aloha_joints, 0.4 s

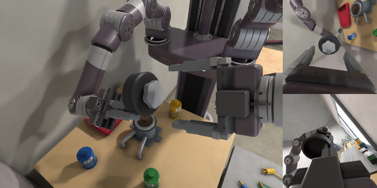R joints -3 56 27 48 -68 -104 81, 584 42 340, 1 90 43, 86 21 -46, 7. L joints 16 34 12 60 -118 -96 128, 545 126 398, 2 -91 -42, 50 37 -78, 94. Torso joints 610. Base. Camera 758 195 625, -57 -42 -71, -54 84 -5
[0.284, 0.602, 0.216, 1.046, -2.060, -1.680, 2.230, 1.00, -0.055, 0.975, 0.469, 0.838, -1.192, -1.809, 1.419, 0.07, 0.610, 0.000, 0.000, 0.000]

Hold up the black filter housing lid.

[0.265, 0.600, 0.217, 1.048, -2.057, -1.677, 2.223, 1.00, -0.055, 0.974, 0.469, 0.840, -1.189, -1.810, 1.420, 0.00, 0.610, 0.000, 0.000, 0.000]
